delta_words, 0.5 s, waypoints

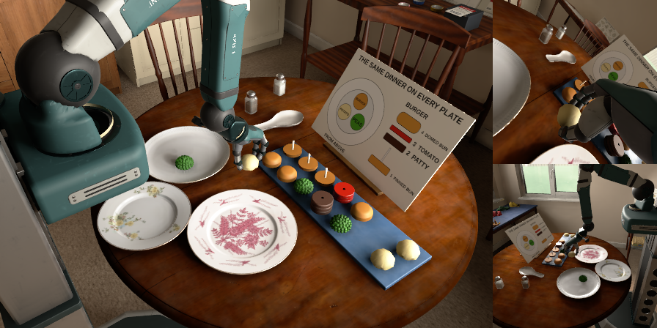R 8 732 862, 1 100 0, 70 0 71, 47, tips 16 15 124, 24 77 125, 6 77 125. Base. Camera 817, 0 65 76, 100 0 0

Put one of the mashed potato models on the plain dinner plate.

R left 173 down 6 away 99 ccw 27 close 15t501515498i499493499m500493499 B500500500
